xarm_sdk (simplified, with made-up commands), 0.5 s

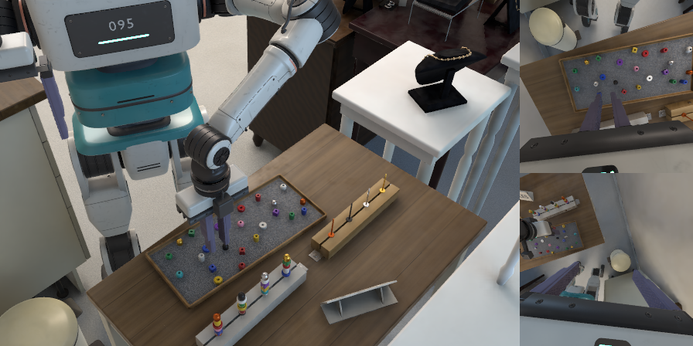R 426 -201 384, 0 0 -100, 0 -100 0, 128. L 483 90 77, 0 1 -100, -33 94 1, 22. Camera 1153 -35 966, -66 21 -72, 30 95 0
right.set_servo_cartesian([425.5, -200.7, 383.9, -179.9, 0.0, 0.0])
right.set_gripper_position(850)
left.set_servo_cartesian([482.7, 89.5, 77.0, 179.5, -0.1, -160.6])
left.set_gripper_position(143)

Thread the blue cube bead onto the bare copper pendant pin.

right.set_servo_cartesian([425.5, -200.1, 384.0, -180.0, 0.0, -0.1])
left.set_servo_cartesian([497.9, 72.0, 41.9, 180.0, 0.1, -155.7])
